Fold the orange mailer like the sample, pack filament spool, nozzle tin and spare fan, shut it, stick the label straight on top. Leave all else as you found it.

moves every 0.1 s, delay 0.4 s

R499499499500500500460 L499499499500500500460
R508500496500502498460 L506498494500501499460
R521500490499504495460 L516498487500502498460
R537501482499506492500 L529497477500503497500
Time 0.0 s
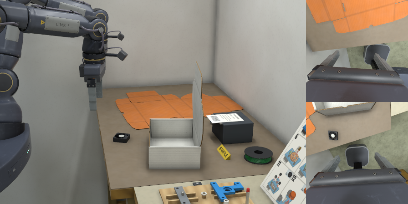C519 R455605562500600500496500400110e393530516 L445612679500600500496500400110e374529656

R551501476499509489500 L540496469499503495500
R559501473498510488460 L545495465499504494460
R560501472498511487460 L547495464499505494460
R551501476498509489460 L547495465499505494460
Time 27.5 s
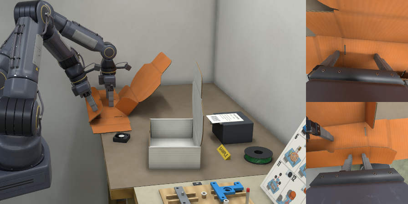C519 R441643657539592508518500402030e403541593 L452649696500600500519500402110e387550679

R474482494499500507500
R468490493498500510500
R472501479499500512500
R484509456501499514500e524479467
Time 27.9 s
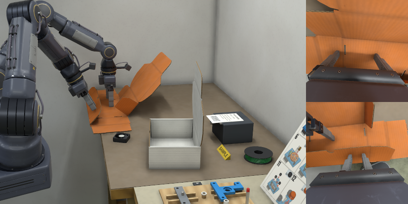C519 R438641656547588509518500402030e395540592 L452649696500600500519500402110e387550679

R499515441503498516500
R509520440503498515500
R516520454502499512500
R522515477500500508500
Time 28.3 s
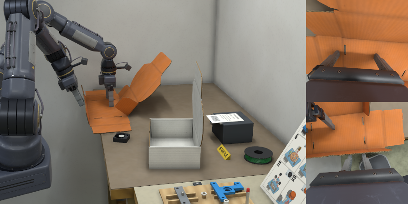C519 R427637652536593507518501402030e397535585 L452649696500600500519500402110e387550679

R529506497499500504500
R536496509499500502500
R532490521
R523490535
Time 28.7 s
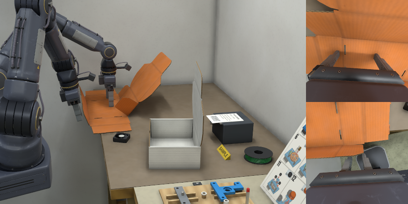C519 R430644629516598512520509402030e412528571 L452649696500600500519500402110e387550679

R509492541
R496496537
R485499530
R480502521
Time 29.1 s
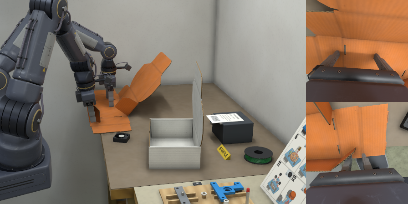C519 R443644632511599511519509402030e422531572 L452649696500600500519500402110e387550679

R481504514
R483505508
R489504504
hold
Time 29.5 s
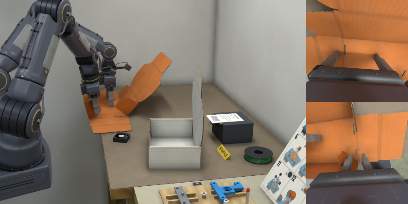C519 R443642648512599511519508402030e422536581 L452649696500600500519500402110e387550679

R505498496
R517492488
R523491480
R520494473
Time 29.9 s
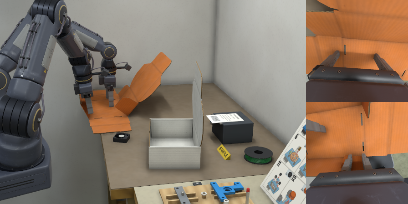C519 R436644652512599511519508402030e418537585 L452649696500600500519500402110e387550679

R512499467
R503503463
R498504470
R498502484
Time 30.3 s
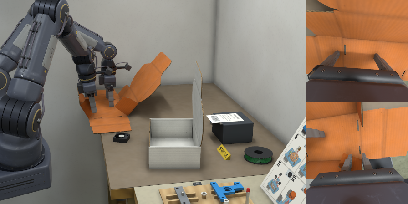C519 R441642648512599511519509402030e421536581 L452649696500600500519500402110e387550679

hold
hold
hold
hold
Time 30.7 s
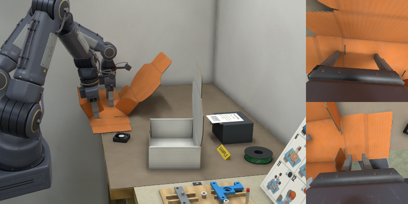C519 R444642634512599511519509402030e422531572 L452649696500600500519500402110e387550679

hold
R499500500
hold
hold
hold
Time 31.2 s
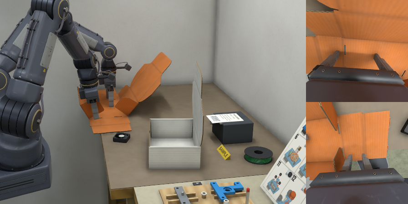C519 R444642633512599511519509402030e422531572 L452649696500600500519500402110e387550679

R503488496499492500500 L498496499500501500460
R506475494496482501540 L497484502501501499460
R509465497494472502500 L497476517504500493460
R509462503493466503500 L495476534507499486460
R510463510494464504500 L494484547510498482460
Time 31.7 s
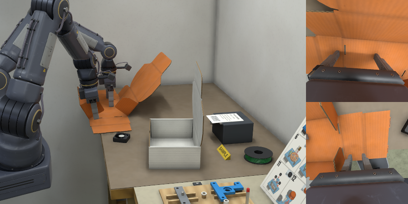C519 R444642633512599511520508402030e422531572 L452649696500600500519500402110e387550679

R510466516494462504500 L494491553511498480460
R509476523495462502500 L494495552511498480460
R508484531496461501500 L496494553511497480500
R505493539498462500500 L512495543508498484500
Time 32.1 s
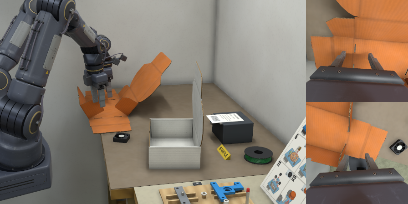C519 R448627634505600506559502419059e428530564 L450641707513599507520504402070e380546679

R505500545500461500500 L529497534506499489500
R505510546500462500500 L543500522
R505521542500466500500 L548501512
R503540530501477500500 L548501501
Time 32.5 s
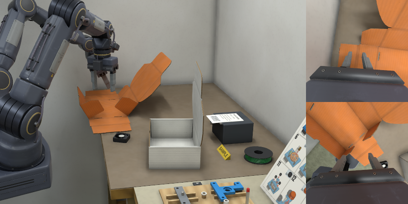C519 R452618645500600500593500463070e435535570 L449639729539589523526513404030e368544682

R501557515501489499500 L542502492
R501557504 L525502483
R500551501 L510501479501499499500
R500536500501500500500 L501500486
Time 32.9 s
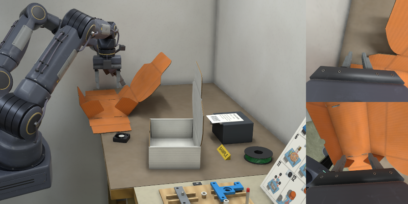C519 R454624664499600499599501514070e439549587 L467639738545586526527514405030e377553687

R499522499 L499499493
R500509499 L499500498
hold
hold
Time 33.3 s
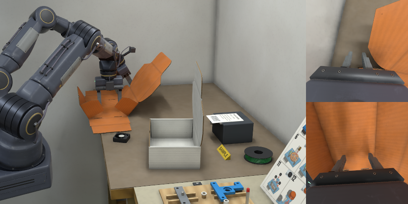C519 R454648667500600499598500519070e442558595 L476640732545585527528515405030e387556685

hold
hold
L500499500
hold
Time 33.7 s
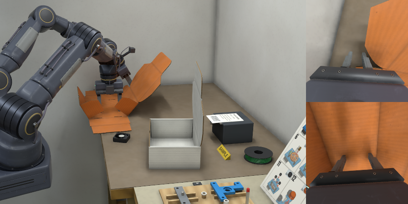C519 R454649667500600500598500519070e443560596 L476640731545585527528515405030e387555684

hold
L500499499
hold
L498499498
L486499494
L473499490499501500500
L465500489494503501500
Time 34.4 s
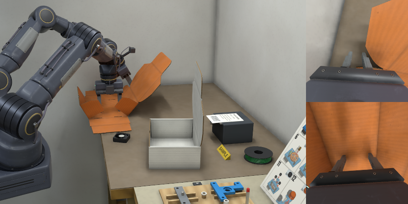C519 R454649667500600500598500519070e443560596 L476641731545585527528515405030e387556684

L463507489488506504500
L468514487482509505500
L476516484479509505500
L484508474479505504500
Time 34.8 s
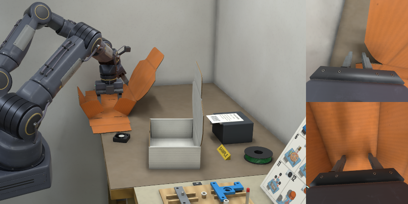C519 R454649667500600500598500519070e443560596 L470638729547585526527514405029e383552683

L485502463481501504500
L494501457484497503500
L502503454487496504500
L509508461493495504500e508499497
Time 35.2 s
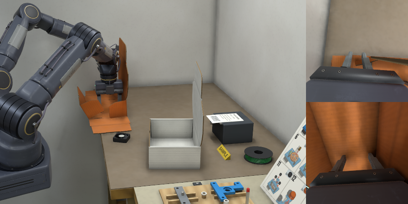C519 R454649667500600500598500519070e443561596 L459639724544590498518489402029e371554691

L513510473497494503500
L514511482498496501500
L514511489499498500500
L509507495
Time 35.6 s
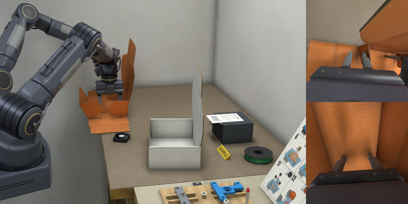C519 R455649667500600500598500519070e443560595 L457640709541589480524468408030e368554691

L502500499
L490492506501501500500
L481485514502503500500
L481485523505505499500
